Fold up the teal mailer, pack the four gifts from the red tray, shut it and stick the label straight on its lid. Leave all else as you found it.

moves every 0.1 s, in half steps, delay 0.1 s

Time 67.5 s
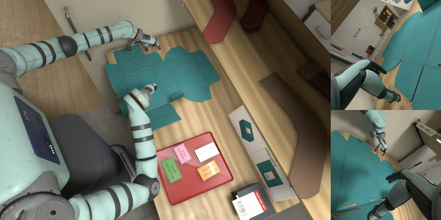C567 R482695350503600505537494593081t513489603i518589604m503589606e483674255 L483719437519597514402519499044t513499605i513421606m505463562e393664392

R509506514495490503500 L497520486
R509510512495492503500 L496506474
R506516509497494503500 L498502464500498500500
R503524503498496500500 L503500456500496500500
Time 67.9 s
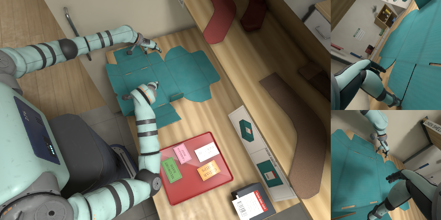C567 R484698353500600501530499595081t513489603i518589604m503589606e484671259 L483722434519597515402519498050t509503604i513418605m505463563e393666390

R500528500 L504500454t505500500
R502532498 L506500454500496498500t506500500
R501532496 L508500451t507500501
R500534498 L506500452500496498500t508499501
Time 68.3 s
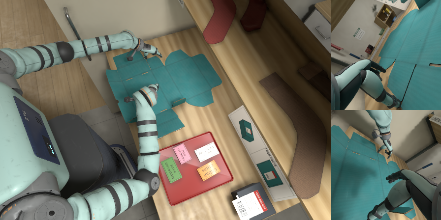C567 R484705354500600500529500596081t513489603i518589604m503589606e483673259 L484723425518597516402519495051t509504604i513418605m505463563e389669389

R500534498 L506500454
R500534498 L506500454498496498500t508498501
R500532498 L506500454
R500532498 L506500454500496498500
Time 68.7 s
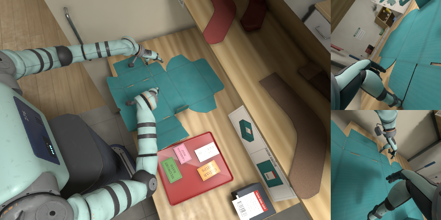C567 R484713354500600500529500596081t513489603i517589604m503589606e481675258 L485722416518597516402519493051t512505604i513418605m505463563e386673387

R499536496 L507500466498502500500t502496498i499506493
R499538496 L506498489494510501500t501491493i500512486
R500534498 L505496505490516502500t500488488i500511487
R500526498 L505492513490516502500t500489490i500502496
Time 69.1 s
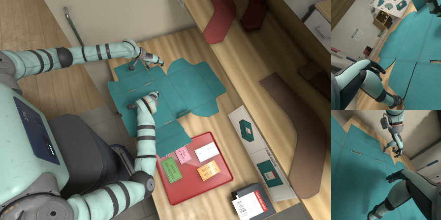C567 R484721354500600500529500596081t513489603i517589604m503589606e479677257 L487723412517598512402518497040t514498602i513429597m505463563e387674386

R500520498 L503488514493516504500t499491497i500505500m500500499
R499520496 L503488512493518504500t500500497i500501498m500500499
R499522494 L505492511491518504500t500498498i500501500
Rm501501501 L507494513491516504500t500491498i501508499m500500498
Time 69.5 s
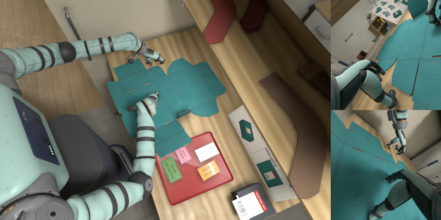C567 R484724354501600502529497596081t512489603i517589604m503590604e477678257 L487721414516599504402515509029t513490594i513433593m505463562e391669389

L508502508495514503500t500502499i500499499m500500501
Rm501500502 L507510505497510503500t500499499i500500499m500500501
L504510501t500504498i500495498
Rm501501502 Li500498499
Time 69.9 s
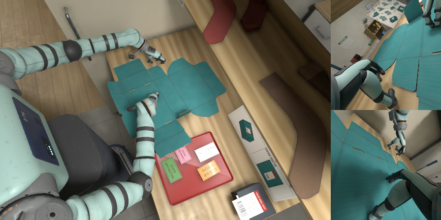C567 R484724354501600503529497596081t513489603i517589604m503589604e477678257 L488722416514599498402514517027t513488592i513433592m505463562e399665388

Rm501501502
Rt501501500
hold
Rm501501502
Rt501502501
hold
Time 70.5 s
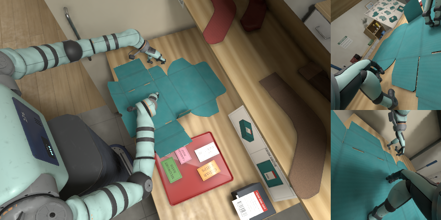C567 R484724354502600503529497596081t513489603i517589604m503589605e477678257 L488723416514599498402514517029t513489591i513432592m505463562e400665388

Rt501502500
hold
hold
Rm502501502
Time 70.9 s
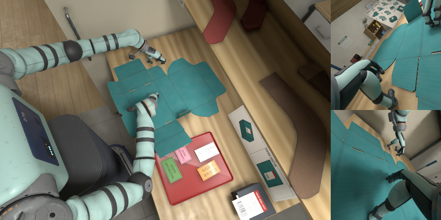C567 R484724354502600503529497596081t513489603i517589604m503590605e477678257 L488723416514599498402514517029t513489591i513432592m505463562e400665388

Rt501504501
Rt501505502
Rt501506502
Rt501507502 L501500504
hold
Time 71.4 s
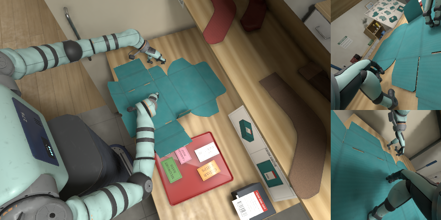C567 R484724354502600503530497595081t513490603i517589604m504590606e477678257 L488723416514599498402514517029t513489591i513432592m505463562e400665388

Rt501507501 L502500502
hold
Rt501505501m501500501
Rt500503500
hold
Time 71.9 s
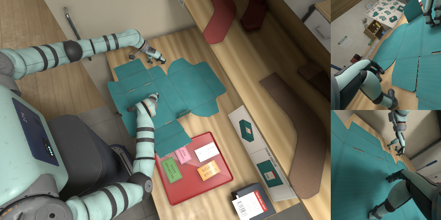C567 R484724353501600502529497596081t513491603i517589604m504591605e477678257 L488723416514599498402514517029t513489591i513432592m505463562e400665387

hold
Rm501499501
Rt500504501
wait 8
Rm501499502
hold
hold
hold
hold
hold
hold
hold
L502508498
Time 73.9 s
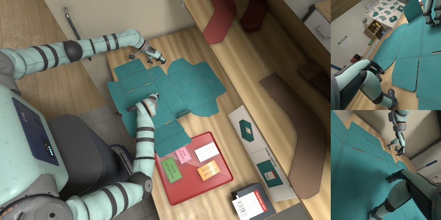C567 R484724354501600503529497596081t513490603i517589604m503590605e477678257 L488723416514599498402514517029t513489591i513432592m505463562e400665387

L503518495
L503524495498502500500
L503522495
L503512495
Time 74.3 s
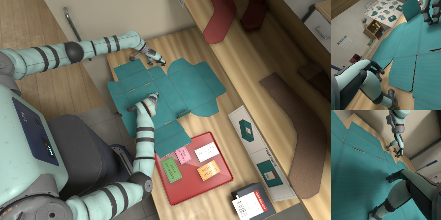C567 R484724354501600503530497596081t513490603i517589604m503590605e477678257 L489726415514599497402514517029t513489591i513432592m505463562e402666386

Rm501498501 L505506495
Rt500504500 L507506494
L507506492t501501500
Rt500504501 L505506493
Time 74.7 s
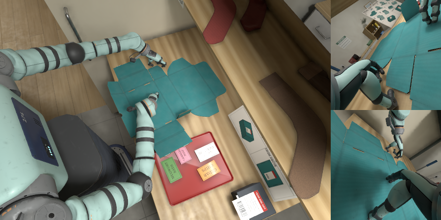C567 R484724354501600502530497596081t513490603i518589604m503590605e477678257 L489727414513599497403514518029t512489591i513432592m505463562e403666385

Rm502497502 L505504493499500496500t502501500
L503502495497500484500t503501500
L500498498494500471500t504501500
L500496498492500465500
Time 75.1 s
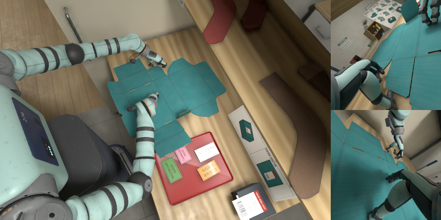C567 R484724354501600502530497595081t513490602i517589604m503590605e477678257 L490727413518598497403518518030t510490591i513432592m505463562e401668385

L499496496492500463500t505500500
L499496496492500463500
L499496496492498465500
Rt501504500 L499494496492498465500t506499500
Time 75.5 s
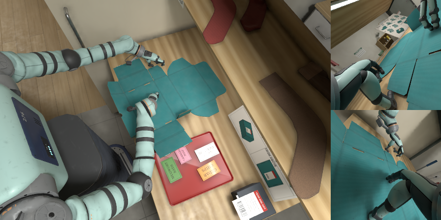C567 R484724354502600502530497595081t512490603i517589604m503590605e477678257 L490724413543590492411543517031t511491591i513432592m505463562e396674382

L499494496492500463500
Rt501505501m503497503 L499492494492500463500t507498500
Rt501504501 L502490491492498465500t507498499
L506482489494498475500t507498499
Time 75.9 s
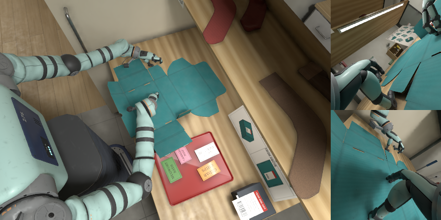C567 R484724354502600502530497595081t513490602i517589604m503590605e477678257 L489721413564576488425565514031t511491591i513432592m505463562e396677378

L511472483497500484500
L515468476499500494500t508499499
L518470471498500502500
Rm503499501 L523474464503500512500t509500500
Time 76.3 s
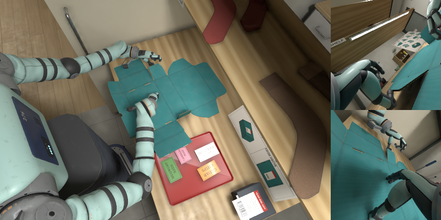C567 R484724354502600503530496595081t513490602i517589604m503589606e477678257 L489715411572568487433573513029t510489590i513432592m505463562e394680376

L528480459504498520500t510501500
L534488451508498525500t511503500
Rm504500501 L532498452508498529500t511504500e489486523
Rm504501501 L523508464504500518500t512505501e497488515
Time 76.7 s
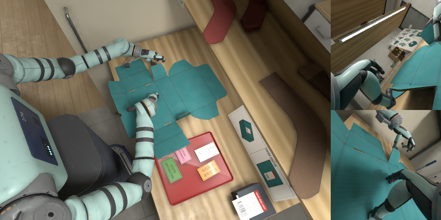C567 R484724354502600503530497595081t513491603i518589604m503588606e477678257 L493709405562578491424563516026t510486589i513432592m505463562e389680378

Lt513507501e503502497
L512522489498500500500t513510501
Lt512512501
Rm504501501 Lt510515501
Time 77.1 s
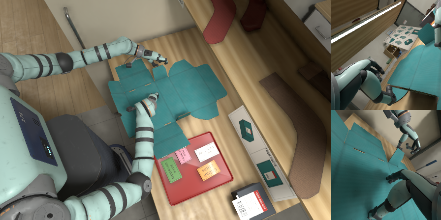C567 R484724353502600502530497595081t514491603i517589604m503589605e477678257 L495707402555583493419556517022t514482589i513432592m505463562e388677381

Lt509517501
Rt499503500 Lt507519500
Lt507521500
Rm504501501 Lt506522499
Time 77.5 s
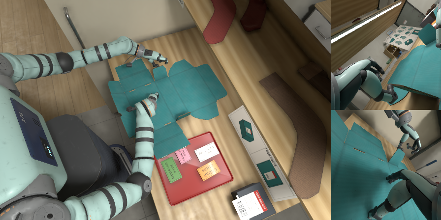C567 R484724353502600502530497595081t514492603i517589604m503589605e477678257 L495707402555583493419556517022t516482590i513432592m505463562e388677382

L508532488500500500500t506522498
L520538469501502504500
L532544450502504508500t513517497
Rm504501501 L540542438502502510500
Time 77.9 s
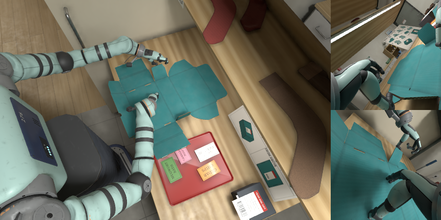C567 R484724353502600502530497595081t513491602i517589604m504589605e477678257 L496707401553584494418554519034t504494591i513432592m505463562e389676382

Rm504505501 L542532431502500508500t523507498
L538528430499500504500t526505499
Rm503512500 L534530429495498503500t528503499
Rm502516500 L530540432493496504500t529501499
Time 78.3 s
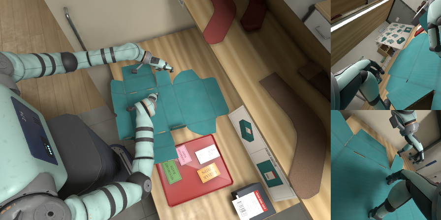C567 R484724354502600503530497595079t513492603i518589604m505580606e477678257 L502711392547588498414546524038t497499590i513432592m505463562e394676381

Rm502518499 L529550434t531498498
R506500499500500502500m501518499 L508504500500498500500t533498499i499499500
Rm501517498 Lt532496498
Rm498501499 Lt525494496i500499500
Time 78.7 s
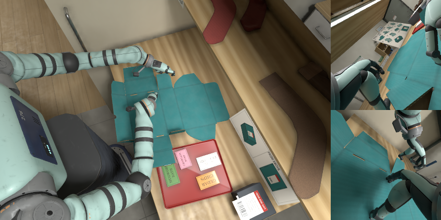C567 R483724354502600503530496595081t511493602i517589604m506594606e477679256 L503712390543590500413542526037t504498591i513432592m505463562e395675381

Rt503501501m498493501 Lt514494495
Rt502502501m498491501 Lt513496495
hold
Rm499497500 Lt500502498
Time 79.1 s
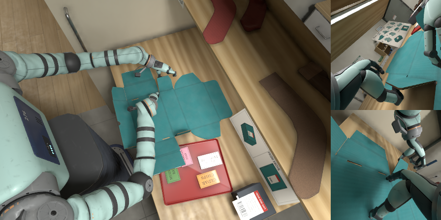C567 R485724354501600502530497595081t513493603i517589604m504593605e477678256 L505713389543590499413542524029t527489590i513431592m505463562e396676380

Rt501500500 L496496501t498503498
Lt496504499
Lt495504499
Rt503501500 Lt495505499
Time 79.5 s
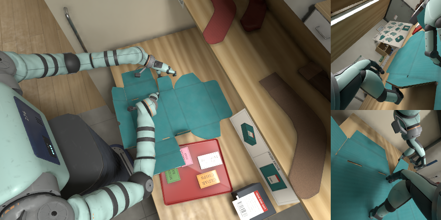C567 R485724354501600502530498595081t512493603i518589604m503590605e477678257 L504713389544590499413543524029t525488590i513431592m505463562e395676380

Lt495505499
Lt496504498
Lt496503498
Lt495500499
